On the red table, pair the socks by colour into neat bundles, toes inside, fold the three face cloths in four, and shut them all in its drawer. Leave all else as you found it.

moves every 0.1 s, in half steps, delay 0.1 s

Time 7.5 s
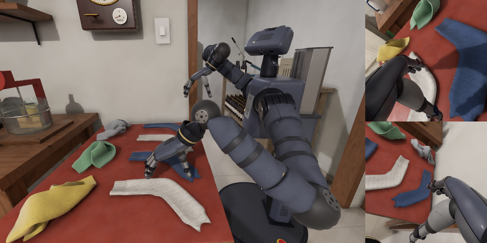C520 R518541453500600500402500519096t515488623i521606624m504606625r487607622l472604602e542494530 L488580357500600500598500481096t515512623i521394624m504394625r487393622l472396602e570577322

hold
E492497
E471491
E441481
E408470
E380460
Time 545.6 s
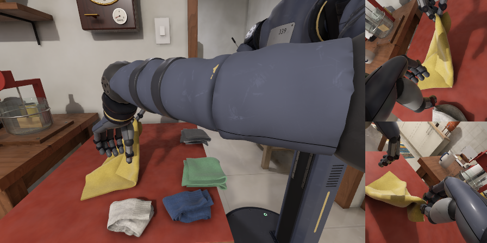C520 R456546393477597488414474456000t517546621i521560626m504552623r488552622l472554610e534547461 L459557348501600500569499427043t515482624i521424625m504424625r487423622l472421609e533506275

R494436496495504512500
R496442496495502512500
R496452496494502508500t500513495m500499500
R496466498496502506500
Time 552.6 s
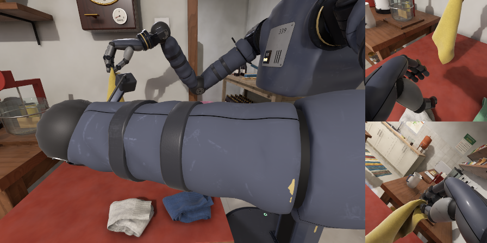C520 R440505403457588481419453465000t517547622i522560626m504550623r488550622l472552610e518530464 L463553338531574560587504451048t515484624i521422625m504421625r487421622l472419609e543513270

R513472483498492504500 L505504490527490484500t500501500i500499500
R515470481498492504500 L505504490527490486500
R515472481498492502500 L505504490527490486500
R515472483500492502500t500513494 L506504492527490486500
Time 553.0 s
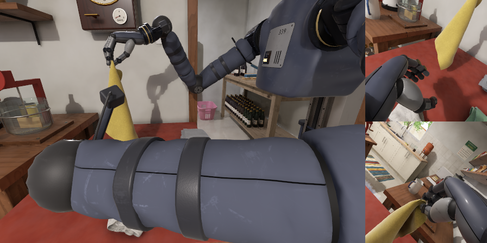C520 R443499399456587478422451461000t517547622i522560626m504550623r488550622l472552610e516528462 L464553336533557575591503458049t514485624i521421625m504421625r487421622l472419609e546517270

R515472483500492502500 L504504492527490486500
R517472479498492502500 L504504494527490486500
R517472479496492504500 L506504494527488486500
R517474481498492504500 L506504496525490489500
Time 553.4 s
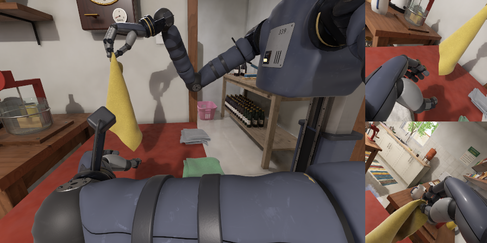C520 R446493395456586474426449457000t517547622i522560626m504550623r488550622l472552610e514525460 L465553335532537587594502465049t514485624i521421625m504421625r487421622l472419609e549522272

R515476483498492502500 L504504496522492491500m500499500r500499500l500499500e515530513
R509484487e492486502 L502504498516494493500
R506490494500498500500e495486512 L502502500510496495500e511520511
R502496500500498500500e497490510 L502500500
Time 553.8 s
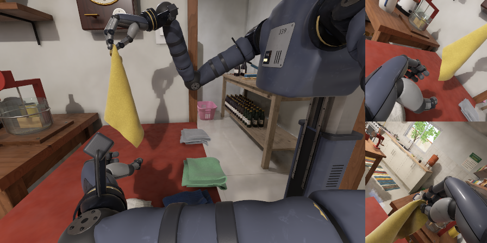C520 R448489391456585472428448454000t517547622i522560626m504550623r488550622l472552610e512522460 L466553334528522593596500471049t514485624i521421625m504420625r487420622l472418609e552527274

R502498500 L502500500502500500500
hold
L500500500
hold
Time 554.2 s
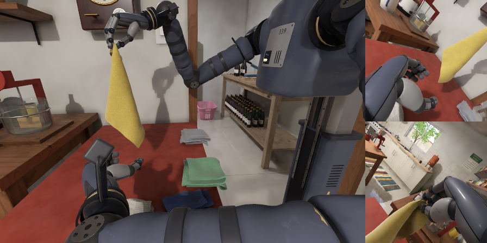C520 R449489391456585471429448453000t517547622i522560626m504550623r488550622l472552610e512522461 L466553334528521594596500471050t514485624i521421625m504420625r487420622l472418609e552528274

hold
hold
hold
hold
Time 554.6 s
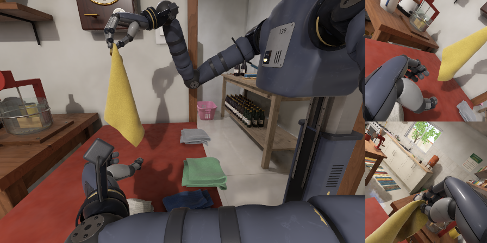C520 R449489391456585471429447453000t517547622i522560626m504550623r488550622l472552610e512522461 L466553334528521594596500471050t514485624i521421625m504420625r487420622l472418609e552528274

hold
hold
hold
hold
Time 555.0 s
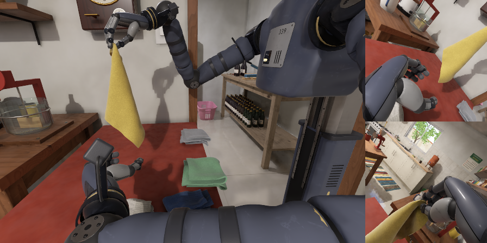C520 R449489391456585471429448453000t517547622i522560626m504550623r488550622l472552610e512522461 L466553334528521594596500471050t514485624i521421625m504420625r487420622l472418609e552528274

hold
hold
hold
hold
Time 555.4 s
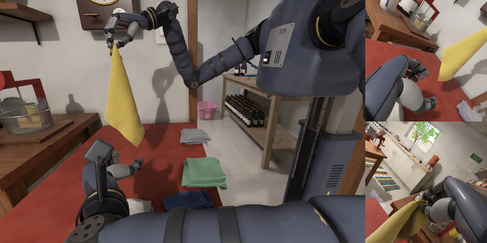C520 R449489391456585471429448453000t517547622i522560626m504550623r488550622l472552610e512522461 L466553334528521594596500471050t514485624i521421625m504420625r487420622l472418609e552528274

hold
hold
hold
hold
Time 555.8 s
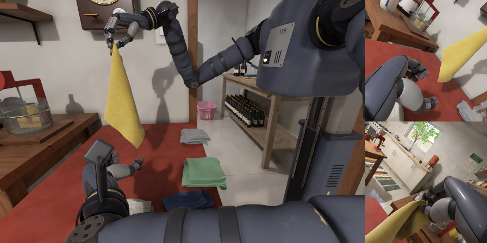C520 R449489391456585471429448453000t517547622i522560626m504550623r488550622l472552610e512522461 L466553334528521594596500471050t514485624i521421625m504420625r487420622l472418609e552528274

hold
hold
hold
hold
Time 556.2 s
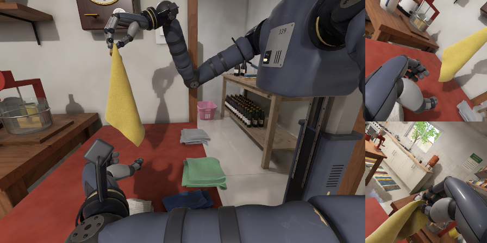C520 R449489391456585471429448453000t517547622i522560626m504550623r488550622l472552610e512522461 L466553334528521594596500471050t514485624i521421625m504420625r487420622l472418609e552528274

hold
hold
hold
hold
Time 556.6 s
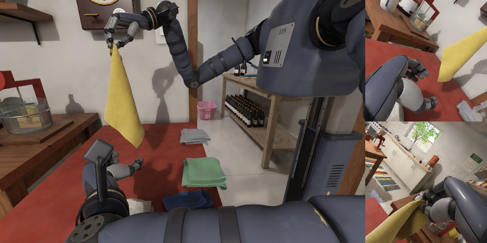C520 R449489391456585471429448453000t517547622i522560626m504550623r488550622l472552610e512522461 L466553334528521594596500471050t514485624i521421625m504420625r487420622l472418609e552528274

hold
hold
hold
hold
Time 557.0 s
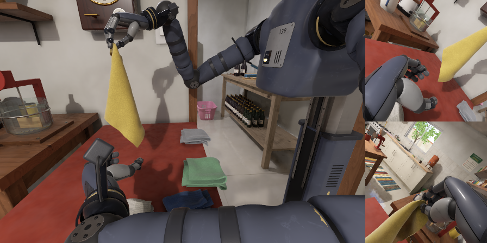C520 R449489391456585471429448453000t517547622i522560626m504550623r488550622l472552610e512522461 L466553334528521594596500471050t514485624i521421625m504420625r487420622l472418609e552528274

hold
hold
hold
hold
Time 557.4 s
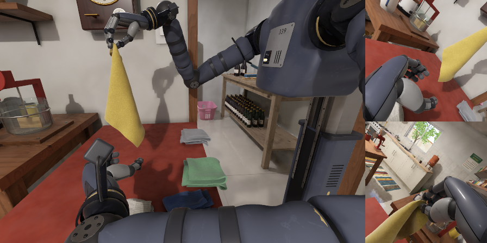C520 R449489391456585471429448453000t517547622i522560626m504550623r488550622l472552610e512522461 L466553334528521594596500471050t514485624i521421625m504420625r487420622l472418609e552528274

hold
hold
hold
hold
